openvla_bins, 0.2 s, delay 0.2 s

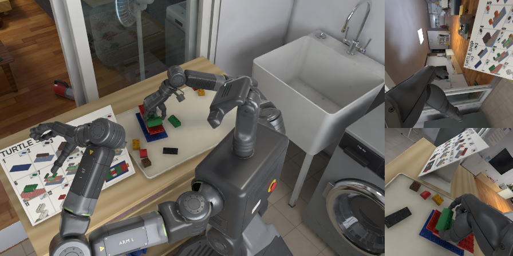R -163 -36 1558, -4 70 72, -93 24 -29, 39, tips 15 10 124, 15 83 126, 6 45 63, -10 43 56, -22 42 51. L -404 70 1012, -73 65 20, 51 72 -46, 96, tips 15 12 123, 21 -106 124, 4 -106 125, -13 -107 122, -28 -104 102. Base. Camera 1201, 4 -70 -72

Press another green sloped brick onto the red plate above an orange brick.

128 128 128 128 128 128 62 128 128 128 128 128 128 128 128 128 128 128 128 128 128 128 128 128 128 128 128 128 255 128 128 128 128 128 128 128 128 128 128 128 128 128 128 128 128 128 128
